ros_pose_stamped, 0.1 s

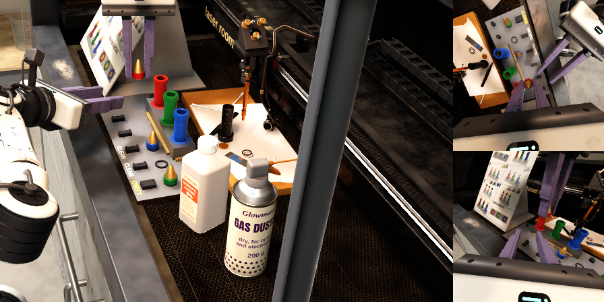R 351 293 78, 51 80 -32, 84 -54 0, 42. L 409 309 136, 1 -1 -100, -98 -21 -1, 24. Base. Camera 559 -793 726, 2 82 -57, 100 3 8
right_pose: {position: {x: 0.3510, y: 0.2930, z: 0.0781}, orientation: {x: -0.714, y: -0.390, z: -0.510, w: 0.280}}
right_gripper: {position: 0.0425}
left_pose: {position: {x: 0.4090, y: 0.3087, z: 0.1357}, orientation: {x: 0.777, y: -0.630, z: 0.006, w: 0.002}}
left_gripper: {position: 0.0238}
base: {forward: 0.0000, left: 0.0000, turn_left: 0.000}

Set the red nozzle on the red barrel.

right_pose: {position: {x: 0.3753, y: 0.2995, z: 0.0776}, orientation: {x: -0.713, y: -0.390, z: -0.510, w: 0.280}}
left_pose: {position: {x: 0.4280, y: 0.3490, z: 0.1348}, orientation: {x: 0.822, y: -0.569, z: 0.001, w: 0.000}}
left_gripper: {position: 0.0147}
